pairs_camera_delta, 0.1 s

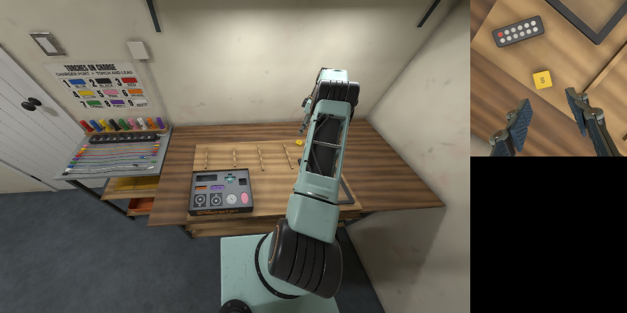R 379 -157 875, -1 62 78, -55 65 -52, 53. Base. Camera 725, 0 -63 -78

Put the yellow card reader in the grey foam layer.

position x=-1 y=+0 z=-1 rotation rx=+0.0 ry=+0.0 rz=+0.0 | base forward=+6 left=-13 turn_left=+0.0
